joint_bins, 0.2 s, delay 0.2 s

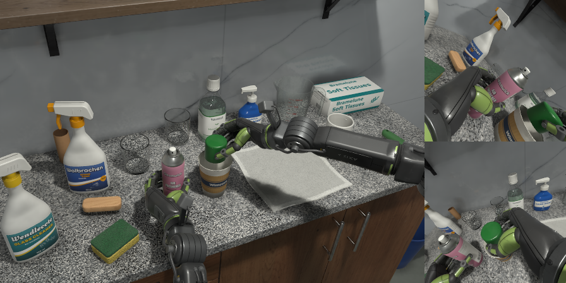R joints 85 7 -89 58 -115 28 -92, 676 138 154, 8 79 -60, 100 -9 1, 49, tips 14 15 124, 22 79 125, 5 80 126, -12 76 121, -27 74 109. L joints 15 12 -3 100 -13 -32 109, 638 256 99, 87 -48 -12, -49 -87 -1, 49, tips 16 -15 124, 22 -79 125, 5 -79 125, -13 -80 121, -27 -76 109. Torso joints 441. Camera -87 348 775, 77 -20 -61, -22 -97 4

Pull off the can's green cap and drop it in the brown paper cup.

128 128 128 128 128 128 128 148 128 125 128 128 132 128 128 131 128 128 132 128 128 132 128 128 128 128 128 128 128 128 147 129 131 128 128 124 128 128 124 128 128 123 128 129 125 128 128
